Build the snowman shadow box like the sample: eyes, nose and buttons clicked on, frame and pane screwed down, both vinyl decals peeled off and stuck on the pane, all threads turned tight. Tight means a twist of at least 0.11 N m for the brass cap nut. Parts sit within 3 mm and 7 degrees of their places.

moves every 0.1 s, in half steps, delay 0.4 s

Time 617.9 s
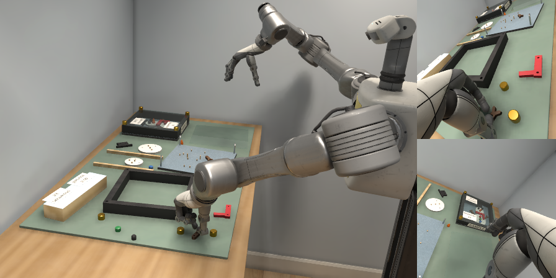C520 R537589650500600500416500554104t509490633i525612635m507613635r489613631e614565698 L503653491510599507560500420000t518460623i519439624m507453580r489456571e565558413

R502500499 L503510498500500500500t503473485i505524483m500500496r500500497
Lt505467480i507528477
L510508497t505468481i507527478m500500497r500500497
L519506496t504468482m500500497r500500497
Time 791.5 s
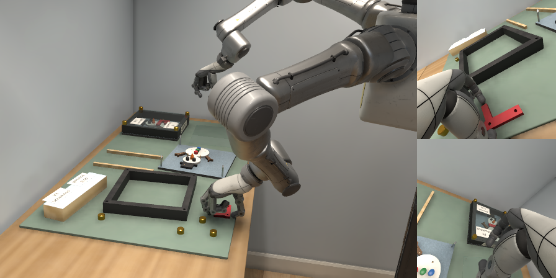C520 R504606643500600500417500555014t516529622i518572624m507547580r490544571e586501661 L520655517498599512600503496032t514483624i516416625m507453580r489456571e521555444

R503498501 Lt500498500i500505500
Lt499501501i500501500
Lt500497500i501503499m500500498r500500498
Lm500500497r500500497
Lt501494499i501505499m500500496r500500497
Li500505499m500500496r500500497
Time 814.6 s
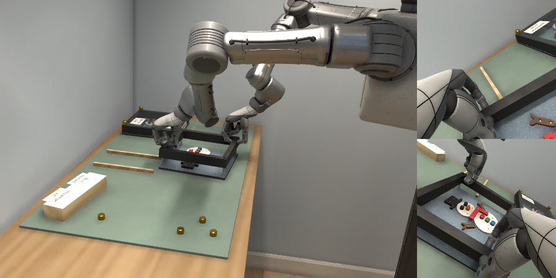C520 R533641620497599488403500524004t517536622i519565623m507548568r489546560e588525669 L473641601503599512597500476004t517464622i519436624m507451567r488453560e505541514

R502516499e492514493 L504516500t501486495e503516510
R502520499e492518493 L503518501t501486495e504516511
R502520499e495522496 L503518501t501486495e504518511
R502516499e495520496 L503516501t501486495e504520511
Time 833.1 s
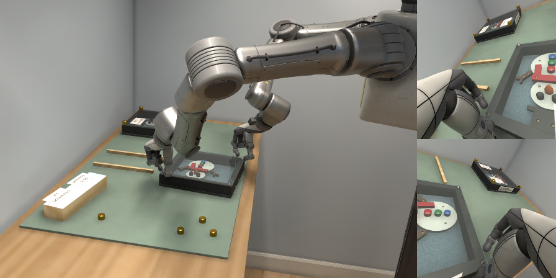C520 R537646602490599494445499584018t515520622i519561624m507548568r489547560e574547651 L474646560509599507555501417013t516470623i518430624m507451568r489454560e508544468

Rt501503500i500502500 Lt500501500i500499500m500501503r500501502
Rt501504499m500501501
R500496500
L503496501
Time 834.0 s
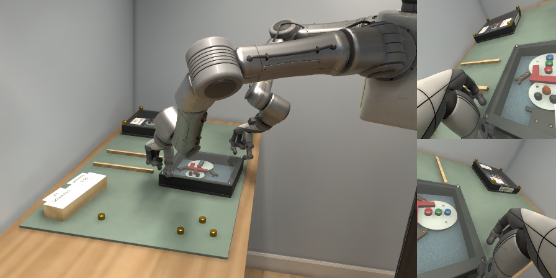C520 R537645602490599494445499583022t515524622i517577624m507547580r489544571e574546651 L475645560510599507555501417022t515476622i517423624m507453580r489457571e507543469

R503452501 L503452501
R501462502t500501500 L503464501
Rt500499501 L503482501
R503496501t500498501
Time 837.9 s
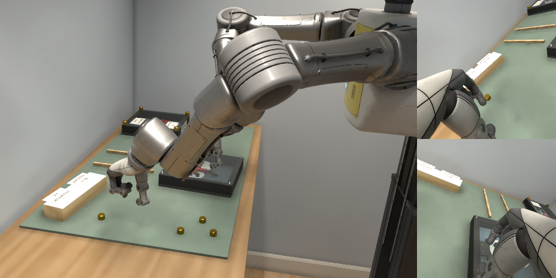C520 R506633551492599491420499560021t515525622i517577624m507547580r489544572e524537612 L462633491507599510580501440022t515476622i517423624m507453580r489457571e523532415

Ri504508499m501540514
Rt499494498i504503499m501522500
Rm501511499
hold
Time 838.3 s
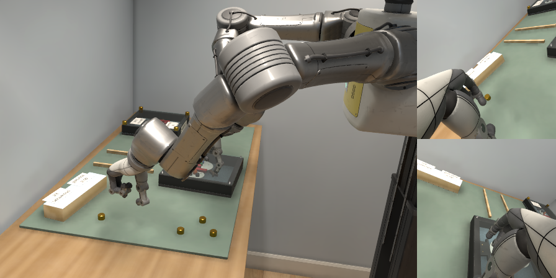C520 R506633551492599491420499560077t510500635i521606636m506579630r489544572e524537612 L461633491507599510580501440022t515476622i517423624m507453580r489457571e523532415

Lt500501502i500497503m500500502
Lt498509508i501487510m499497519
Lt495522512i504475512m498483541
Lt494529509i506473508m499450550
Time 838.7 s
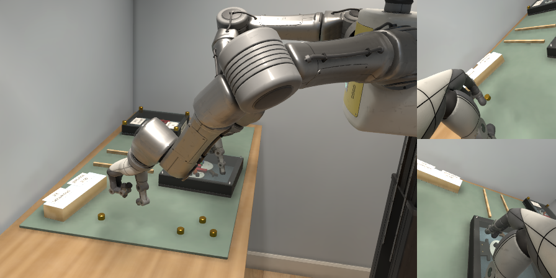C520 R506633551492599491420499560103t509490633i525607636m507612635r489544572e524537612 L462633491507599510580501440022t515476622i517423624m507453580r489457571e523532415

Lt496525502i506480501m501439534
Li505490498m502460513
Li503497499m501477501
hold
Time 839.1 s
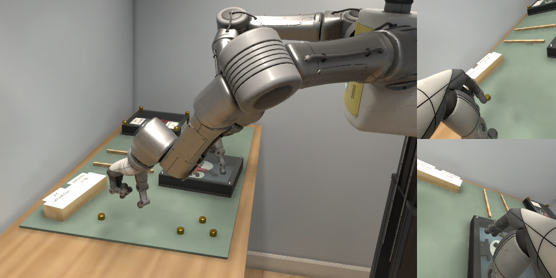C520 R506633551492599491420499560104t509490633i525607636m507613635r489544572e524537612 L462633491507599510580501440050t512490633i519403635m505446611r489457571e523532415

Lt500501500m500493500
Rt501506501i500503499m500498500 L501498502t501495501i501498499m500504500
Rt501509501i500500499m500494500 L496502505498496501500t501491501i501502500m500509500
Rt502511501i500496499m500491500 L489504509498492501500t502488501i500505499m500512500
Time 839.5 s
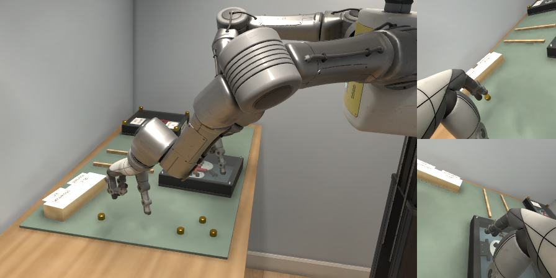C520 R506633551492599491420499560104t509490633i525607636m507613635r489544572e524537612 L462633491507599510580501440101t509509633i525392636m507392635r489457571e523532415

Rt502511500i500494499m500489500 L486504513498492501500t502489500i500506499m500511500
Rt502511500m500489500 L485504514498490501500t502490500i500504498m500511500
Rt502511500i500495499m500489500 L485506514497488502500t502490500i500505499m500511500
Rt502511500i500493499m500489500 L482508513498486504500t502489500i500507500m500511500
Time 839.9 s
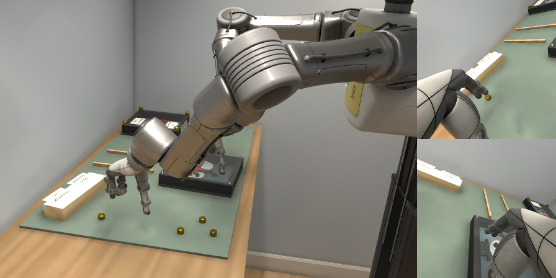C520 R506633551492599491420499560094t510497634i525605637m507609635r489544572e524537612 L461634492506599510581500442092t510503634i526395637m506395635r489457571e523533416

Rt502511500i500490500m500489500 L480510514498484504500t502489500i500509500m500511500
Rt502511500i500490500m500489500 L478512518495482503500t502490500i500511500m500511500
Rt501509500i500489500m500489500 L476514519495480503500t501491500i500511500m500511500
Rt501508500i500489500m500489500 L478514518495480503500t501491500i500511500m500505500
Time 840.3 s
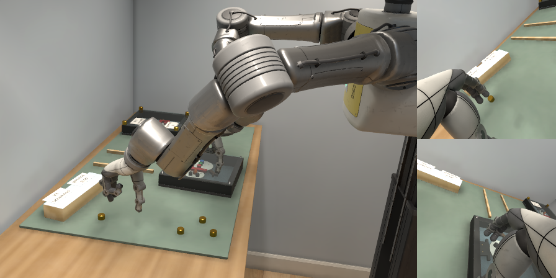C520 R506633551492599491420499560071t512510634i525598636m507595635r489544572e524537612 L456635494505600509586500449069t512490634i525402635m506409635r489457571e521537418

Rt501508500i500489500m500489500 L480512514495482503500t501493500i500511500m500505500
Rt501508500i500489500m500489500 L480510514495484503500t500498500i500507500
Rt501508500i500489500m500489500 L481510516495484503500t500498500i500505500
Rt501509501i500489500m500489500 L481510516497484502500t500496499i500503499m500503499
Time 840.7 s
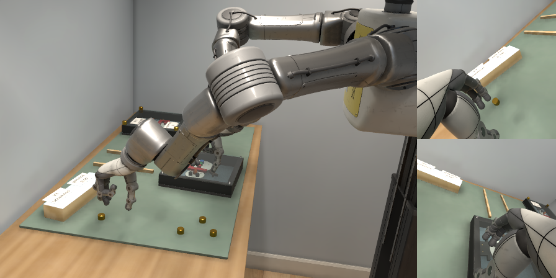C520 R506633551492599491420499560045t514523634i525585635m507581635r489544572e524537612 L451639497503600506592500462043t514478634i525415636m506422635r489457571e518543424

Rt501509501i500489500m500495500 L482508513497486502500t501482496i499509498m500509497r500499497e483510538
Rt500503500i500495500m500495500 L486506513497488502500t500501500i500501500m500501500r500499500e485506534
Rt501503500i500495500 L487502510497490502500t500492498i500505499m500504499r500500499e490510527
Rt501505498i500498499m500496499r500500499 L490502511498494501500t498509502i501497501m500495502r500501502
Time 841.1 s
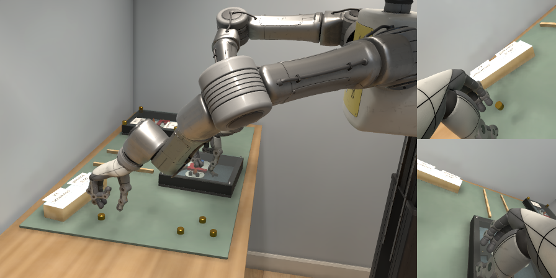C520 R506633551492599491420499560022t515532634i525572636m507568636r489544572e524537612 L446642500501600503597500474032t515473634i525424636m506426635r489457571e515547430

Rt501514496i499494498m500494497r500500497 L489502509498494501500
Rt500503499i500498499m500499499r500499500 L491502508498494501500r500500501
Rt499497501i501500501m500502501r500500501
hold
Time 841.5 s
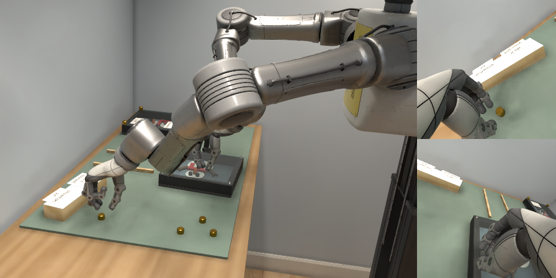C520 R506633551492599491420499560008t516538635i525563636m507561636r489544571e524537612 L442644502500600501598500482020t516466633i525429634m506430634r489456570e513548435

hold
hold
hold
hold
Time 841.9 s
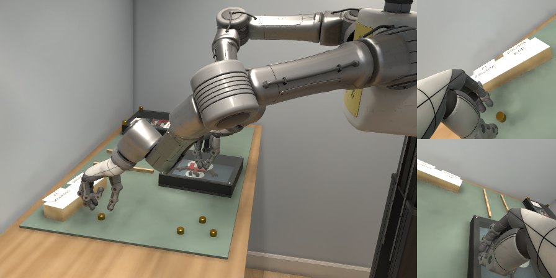C520 R506633551492599491420499560002t517542634i526561635m507560635r489543571e524537612 L440644503500600500599500485029t515472634i526426635m506426636r489457571e512549437

L501498502
L500498500
hold
L503498501
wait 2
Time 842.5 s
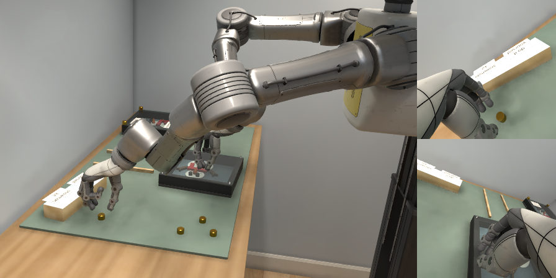C520 R506633551492599491420499560005t517540634i526561636m507561635r489544571e524537612 L440644503500600500599501485030t515472634i526426635m506426636r489456571e512549437

L501510509
L498530517
L497536515
L501530509
L501518502500500500500
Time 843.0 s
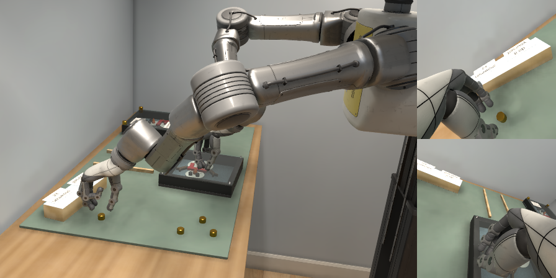C520 R506633551492599491420499560005t517540634i526561636m507561635r489544571e524537612 L440645504500600500599500485030t515472634i526426635m506426636r489456571e512550438

L503510501
hold
hold
hold
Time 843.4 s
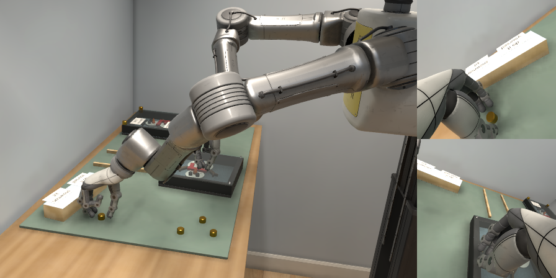C520 R506633551492599491420499560005t517540634i526561636m507561635r489544571e524537612 L439652505500600500599500485030t515472634i526426635m506426636r489456571e512555441

Lt500497500i500502500m500503500
Lt501495500i500505500m500505500
Lt501495500m500506500
Lt501495500i500505500m500506500
Lt501496500i500505500m500506500
Lt501496500i500505500m500506500
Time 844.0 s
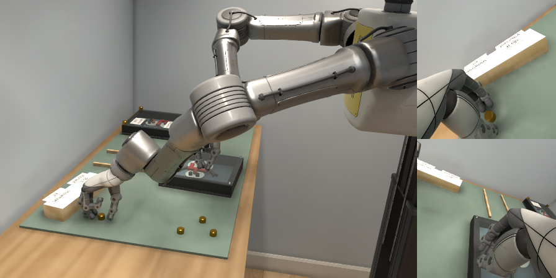C520 R506633551492599491420499560005t517540634i526561636m507561635r489544571e524537612 L439653506500600500599500485028t515471634i526427635m506428636r489456571e512556442

Lt501496500i500505500m500506500
Lt500501500i500505500m500501499
L503500501i500505500
Lt501493498i499502499m500504498
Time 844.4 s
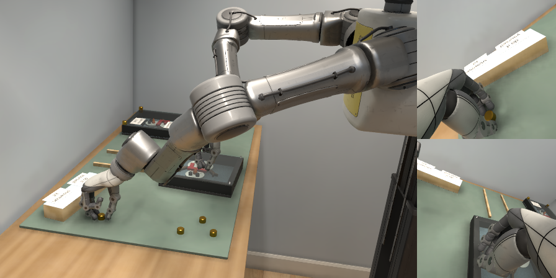C520 R506633551492599491420499560005t517540634i526561636m507561635r489544571e524537612 L439653506500600500599500485015t516466634i526434635m506435636r489456571e512556442

Lt502485496i499503498m500507498r500500497
Lt502480494i498505497m500509497
Lt502484495m500507497r500500497
Lt501485496i498507498m500508497r500500497
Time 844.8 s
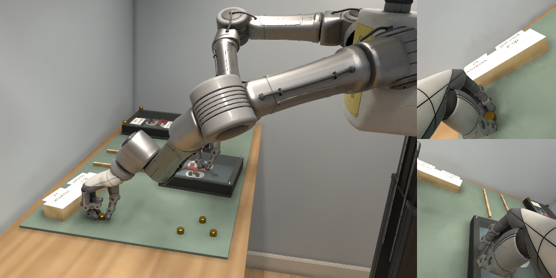C520 R506633551492599491420499560005t517540634i526561636m507561635r489544571e524537612 L439653506500600500599500485013t516467635i526438636m506437635r489456571e512556442

Lt501485495m500508496r500500497
Lt501483495i499509497m499509496r500500497
Lt502482494r500499497
L503498501t502482494r500499497
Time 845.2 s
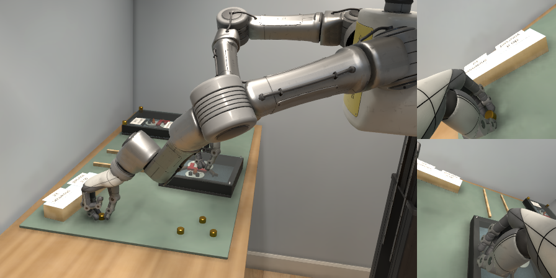C520 R506633551492599491420499560005t517540634i526561636m507561635r489544571e524537612 L439653505500600500599500485010t516464634i526437635m507438635r489456568e512556442

R502492503 L505492501t501482494i498509497m500509496r500499497
R503486505 L509488504t501482494r500499497e494488506
R503486510 L514486508t501482494e494488506
R505488516500496500500 L520484511500498500500t501482494r500499498
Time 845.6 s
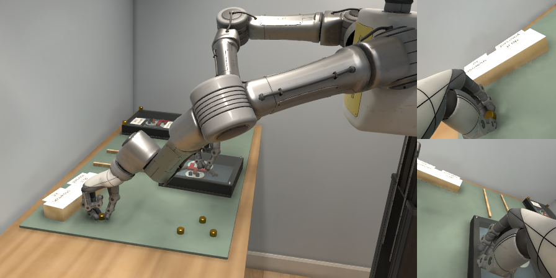C520 R506633551492599491420499560005t517540634i526561636m507561635r489544571e524537612 L439653505500600500599500485009t516463634i526437635m506439635r489456564e512556442

R505488529500490500500 L532482516500494500500t501482494r500499499
R504488546500486500500 L545482522500492500500t501482494
R505492564497478499500 L564480530500488500500t501482494
R505498580496468498500 L580476539499482498500t501482494e496498509
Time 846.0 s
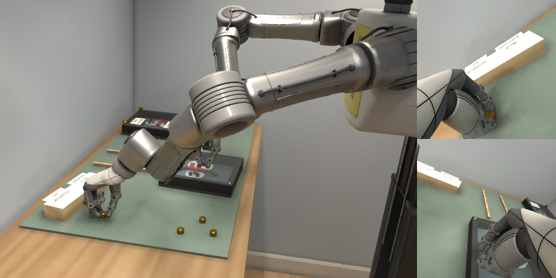C520 R506631552492599491420499560005t517540634i526561636m507561635r489544571e525535614 L441651506500600500599500485009t516463634i526437635m506439635r489455561e512554441

R507508595495458496500 L594476547499478498500t501482494e493500520
R507514607492450493500 L606474554498474501500t501482494e492510530
R509516606490450492500 L613474555497470499500t501482494e491518540
R506518598491454489500 L616476555499468498500t501482494e489524553
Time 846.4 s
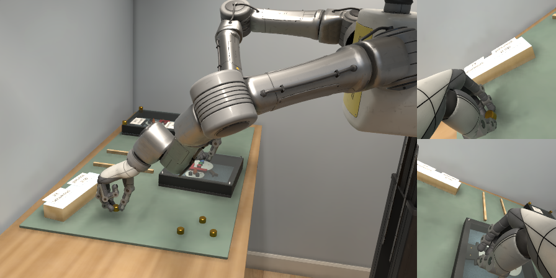C520 R507629563494599489412500547005t517540634i526561636m507561635r489544571e530528630 L452647511500600501600500494009t516463634i526437635m506439635r489454560e512553439

R503520581491462489500 L615480554499466498500t501482494e491532563
R502518566494470490500e535482533 L615482554499466498500t501482494e494538573
R501518550495480491500e522498522 L614482552499466498500t501482494e498544580
R502516536496488493500e510502508 L615486554499468498500t501482494e505552585
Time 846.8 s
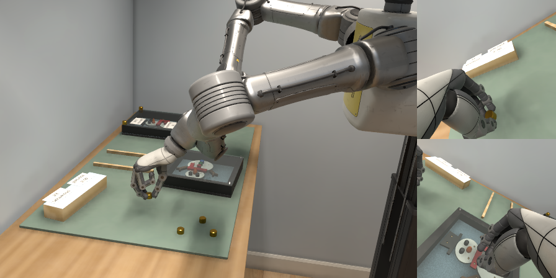C520 R509633585505598483401507513005t517540634i526561636m507561635r489544571e546519652 L475641523499600500599501514009t516463634i526437635m506439635r489454560e511556446

R501510518498494497500 L608488550499472498500t501483494e511552586
R502504503 L599492547499476498500t501483494e508532586
L588498539499482498500t501483494e504512583
L569502531497486499500t501483494e500494576
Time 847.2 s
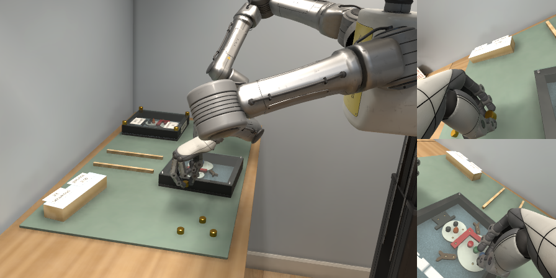C520 R509637599516597481401515492005t517540634i526561636m507561635r489544571e553517658 L499637535499600501592500539009t516463634i526437635m506439635r489454560e510566462

R501498497 L555508523499490498500t501483494e501488562
L541508518499492498500t501483494e501490546
L523508507t501483494e500490528
L508504502t501483494e496484514
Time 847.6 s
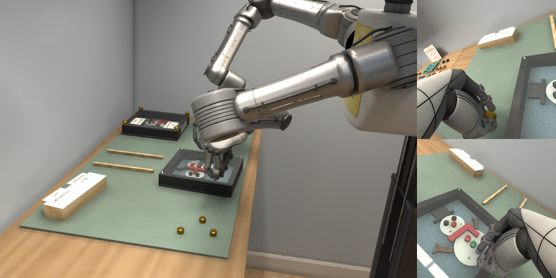C520 R509638600517597480402516490005t517540634i526561636m507561635r489544571e553517658 L519636544499600501585500553009t516463634i526437635m506439635r489454560e512570480

Lt501483494e496488505
Lt501483494
Lt501483494
Lt501483494
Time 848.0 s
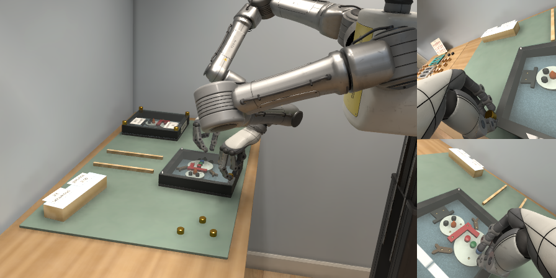C520 R509638600517597480402516490005t517540634i526561636m507561635r489544571e552517658 L526638548499600500582501557009t516463634i526437635m506439635r489454560e512567487

Lt501483494
Lt501483494m500509495
R501500495 L502498496t501483494
R500500493 L501498495t501483494
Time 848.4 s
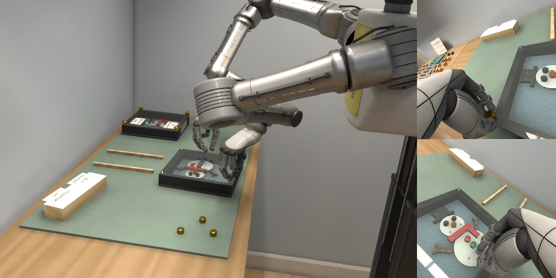C520 R509638600517597480402516490005t517540634i526561636m507561635r489544571e552517658 L526638548500600500582500557009t516463634i526437635m506439635r489454560e511567487

R501498495 Lt501483495m499509496
Lt501483494
Lt501483494
Lt501483494
R502502499 L501502497t501482494i497510496
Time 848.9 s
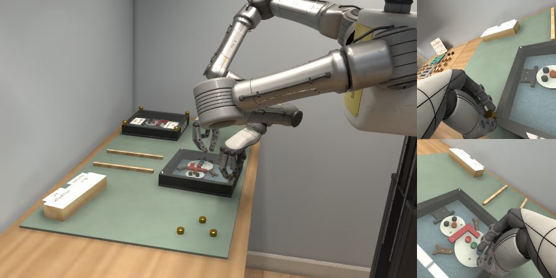C520 R509639600517597480402516490005t517540634i526561636m507561635r489544571e552517657 L526638547500600500582500557009t516463634i526437635m507439635r489454560e511567487

R502510499 L500506496t501482494m500510495
R502516496 L500508496t501482494
R502514496 L501506497t501482494
R503510498 L501506497t501482493
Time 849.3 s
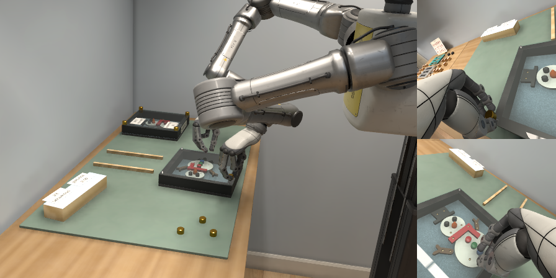C520 R509639600517597480402516490005t517540634i526561636m507561635r489544571e552518658 L526638547500600500582500557009t516463634i526437635m506439635r489454560e511567487

R503508498 L502506496t501482493
R503508498m500502501 L503504498t501481493
Rm500503502 L502502499t501481494
Rm500504503 L502502499500508500500t501482494
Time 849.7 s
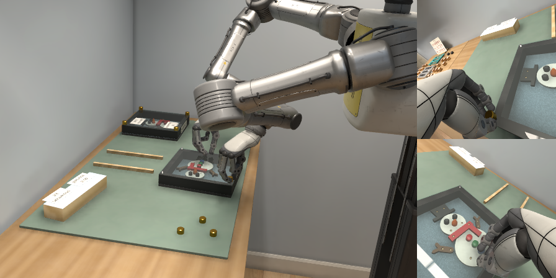C520 R509642600517597480402515490004t517540634i526561636m507559634r489544571e552520658 L526640547500600499582500557009t516463634i526437635m507439635r489454560e512568486

Rm501505503 L502502499500526500500t501482494
Rm501506504 L499502498500548500500t501482494e483460487
L499498498502566499500t501481494m500507497
Ri499500500m501507505 L499498498502584499500t501481494e476432467
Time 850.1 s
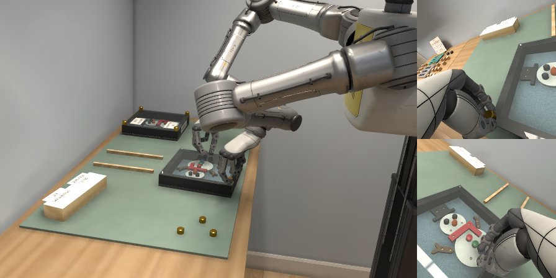C520 R509642600517597481402515490004t517540634i526561636m506558633r489544571e552521658 L526641547500600500583500555009t516463634i525437635m507439635r489454560e512568486

Rm500508505 L499498498500600500500t501481494e476420459
Rm500509505 L499498498500610500500t501480494e480416449
Rm500510505 L499498498502614499500t501481493e484416437
Ri501500500 L499498498501614497500t501480493e493440416
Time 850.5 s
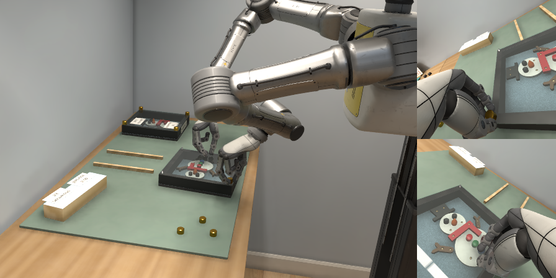C520 R509642600517597481402515490003t517540634i526561636m507558633r489544571e552521658 L526641547500600500600500510009t516464634i525437635m507441634r489454560e508557482

Rm501511505 L499500498501614497500t501480493
Rm501512506 L499498498502614499500t501481493
Rm501513506 L499498498502614499500t500481493
L500500500501612497500t500482494m499508496
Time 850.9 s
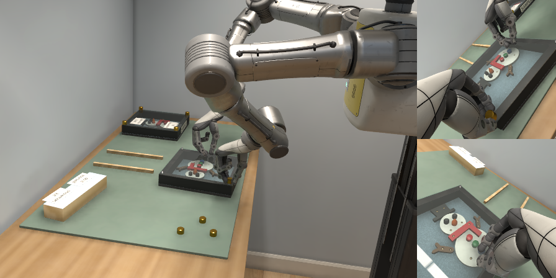C520 R509642600517597481402515490003t517540634i525561636m506558634r489544571e552521658 L526641547500600499573500431009t516464634i525437635m507440634r489454560e504541469

Rm501514506 L500498500499614498500t500482494i498511496
L500498500499614498500t500482494e497512527
Rm501514506 L500500500499614498500t500483494
Rm501515506 L500500500499612498500t500482494
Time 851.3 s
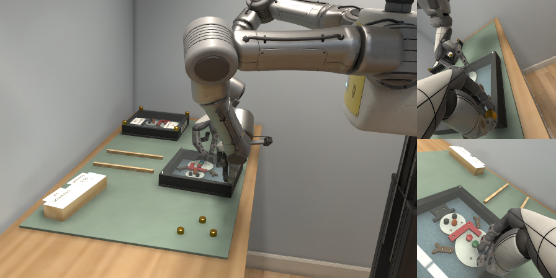C520 R509642600517597481402515490004t517540634i526561636m507559634r489544571e552521658 L525642547499600500495500400008t516463634i526436635m507440635r489454560e504533461

Rm501515507 L501500502499612498500t500483494
Rm501515507 L503498501497612499500t500483494
Rm501516507 L502498499497612499500t500483494
L502498499497614499500t500483494
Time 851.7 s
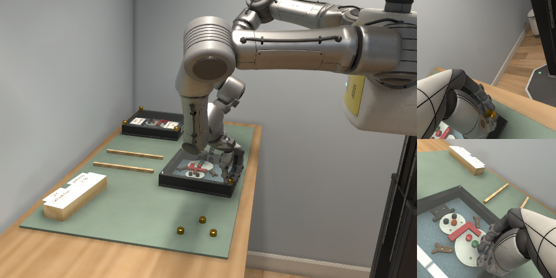C520 R509642600517597481402515490004t517540634i526561636m507559634r489544571e552521658 L525642548499600501420500440008t516463634i526436635m506440635r489454560e504535471

L503498498498614501500t500483494
Rm501517507 L503498498498612501500t500482494e524510585
L503498498498612501500t500482494
L503498498499612503500t500482494
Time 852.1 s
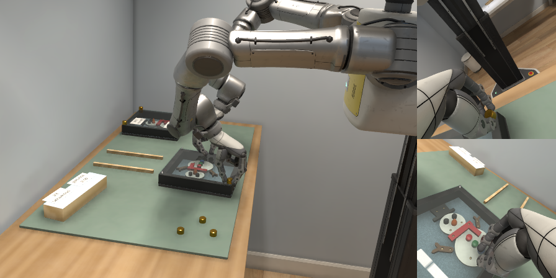C520 R509642600517597481402515490004t517540634i526561636m507560635r489544571e552521658 L526642548500600501403500523008t516463634i526436635m506440635r489454560e506537493

Rm501518507 L503498498499612503500t500482494e527480566
L503496498498590501500t500482494
Rm501518507 L502494499498546501500t499482494
Rm501518507 L502492499t499482494m500507497
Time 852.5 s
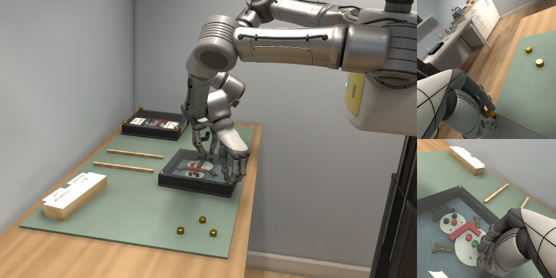C520 R509642600517597481402515490004t517540634i526561636m507560635r489544571e552521658 L526642548500600501454499589008t516463634i526437635m506440634r489454560e512535511

Lt499482494
Rm501519507 Lt499482494
Lt499482493
Lt499482493
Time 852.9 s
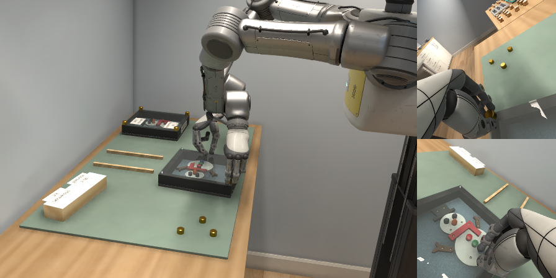C520 R509642600517597481402515490004t517540634i526561636m507560635r489544571e552521658 L526641547500600500495500600009t516463634i526436635m506440634r489454560e514532517

Rm501520507 L500496500500498500500t499490497i499506498m500504498
L499498498500494500500t500499500i500501500m500501500
L499496498502472499500t500501500i500499500m500499500
Rm502520507 L498490501502430499500t500501500
L497488499500398500500i499499499m500500499
L498488497500386500500t500501500m500500499
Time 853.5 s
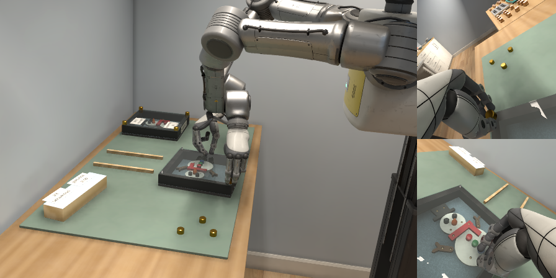C520 R509642600517597481402515490005t517540634i526561636m507560635r489544571e552521658 L526641547500600499493501600009t516463634i526436635m506440635r489454560e514532517

Rm501520507 L498492497502384499500t499504500i500496500m500496500
L498496497502386499500t499506500i500494500m500491500r500502505
L500500496502386499500t499504500i500496500r500503507
Rm501521508 L500500496502384499500i500498500r500502508
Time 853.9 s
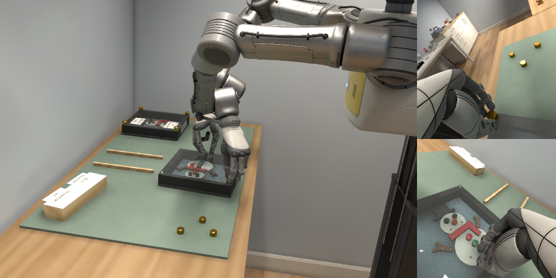C520 R509642600517597481402515490005t517540634i526561636m507561635r489544571e552521658 L526639548500600499440500580012t516465634i526434635m506438635r489454560e509537504

L500500496503384501500r500501506
L501500497503386501500r500500504
L502500496503386498500
L502498496504384500500m500499500
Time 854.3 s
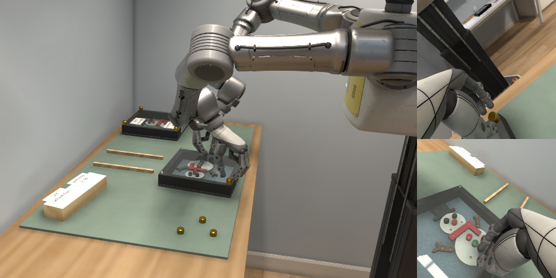C520 R509642600517597481402515490005t517540634i526561636m507561635r489544571e552521658 L525639547499600499400500506024t515470634i526429635m506430635r489456565e505541481

Rm502522507 L502498496503386501500r500500501
L504498500502386499500
L506496503503386498500e497422567
Rm502522508 L504496502503386501500e500458572
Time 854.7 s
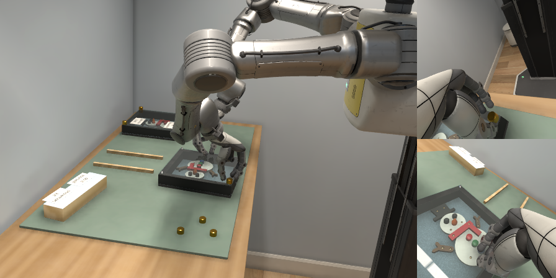C520 R509641600517597481402515490005t517540634i526561636m507561635r489544571e552521658 L525639547500600499432499427024t515470634i526429635m506430635r489457570e505537461

L501500497502384503500e497526527
L500502493499384503500e498594489
L502504487497386502500
Rm501522507 L504502491497386502500
